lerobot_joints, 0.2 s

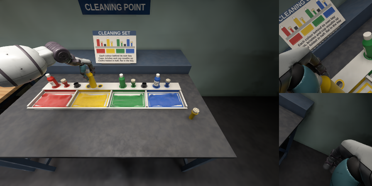R joints 135 118 -100 110 81 -64 4, 424 -746 259, 0 0 -100, 98 -20 0, 56, tips 22 20 153, 30 96 155, 6 96 154. L joints 103 62 -83 94 71 -54 24, 813 372 192, -1 0 -100, -98 22 1, 42, tips 21 -27 153, 30 -89 155, 6 -89 154. Torso joints 473. Base. Head 0 46. Camera 201 0 636, 70 0 -72, 0 -100 0
{"right_j1.pos": 134.6, "right_j2.pos": 118.5, "right_j3.pos": -100.4, "right_j4.pos": 110.2, "right_j5.pos": 81.2, "right_j6.pos": -64.0, "right_j7.pos": 3.9, "right_grip.pos": 47, "right_thumb_x.pos": 21.8, "right_thumb_y.pos": 19.8, "right_thumb_z.pos": 153.1, "right_index_x.pos": 29.8, "right_index_y.pos": 96.0, "right_index_z.pos": 154.6, "right_middle_x.pos": 5.7, "right_middle_y.pos": 95.9, "right_middle_z.pos": 154.0, "left_j1.pos": 103.0, "left_j2.pos": 62.3, "left_j3.pos": -82.9, "left_j4.pos": 94.3, "left_j5.pos": 70.8, "left_j6.pos": -53.7, "left_j7.pos": 24.2, "left_grip.pos": 35, "left_thumb_x.pos": 21.2, "left_thumb_y.pos": -26.6, "left_thumb_z.pos": 153.0, "left_index_x.pos": 30.2, "left_index_y.pos": -88.7, "left_index_z.pos": 154.7, "left_middle_x.pos": 5.7, "left_middle_y.pos": -88.7, "left_middle_z.pos": 154.4, "t1.pos": 473.2, "forward.pos": 0.0, "left.pos": 0.0, "turn_left.pos": 0.0, "pan.pos": 0.0, "tilt.pos": 45.8}

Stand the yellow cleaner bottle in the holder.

{"right_j1.pos": 134.6, "right_j2.pos": 118.5, "right_j3.pos": -100.4, "right_j4.pos": 110.2, "right_j5.pos": 81.2, "right_j6.pos": -64.0, "right_j7.pos": 3.8, "right_grip.pos": 47, "right_thumb_x.pos": 21.8, "right_thumb_y.pos": 20.1, "right_thumb_z.pos": 153.1, "right_index_x.pos": 30.0, "right_index_y.pos": 95.5, "right_index_z.pos": 154.6, "right_middle_x.pos": 5.8, "right_middle_y.pos": 95.9, "right_middle_z.pos": 153.9, "left_j1.pos": 102.3, "left_j2.pos": 60.9, "left_j3.pos": -82.4, "left_j4.pos": 87.6, "left_j5.pos": 71.1, "left_j6.pos": -52.4, "left_j7.pos": 22.7, "left_grip.pos": 23, "left_thumb_x.pos": 22.4, "left_thumb_y.pos": -42.2, "left_thumb_z.pos": 150.0, "left_index_x.pos": 29.8, "left_index_y.pos": -77.5, "left_index_z.pos": 152.5, "left_middle_x.pos": 5.9, "left_middle_y.pos": -83.7, "left_middle_z.pos": 153.2, "t1.pos": 473.4, "forward.pos": -0.1, "left.pos": 0.1, "turn_left.pos": 0.0, "pan.pos": 0.1, "tilt.pos": 45.8}
